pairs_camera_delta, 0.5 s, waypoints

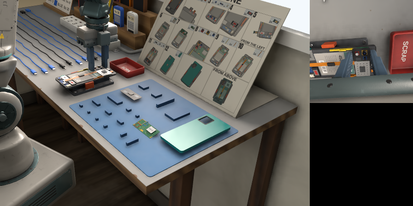R -172 -115 1116, -6 87 49, 77 -27 57, 35. Camera 509, 3 -86 -50

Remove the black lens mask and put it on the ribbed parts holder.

position x=+0 y=-4 z=-2 rotation rx=+0.1 ry=+0.0 rz=+0.0 grip=-11
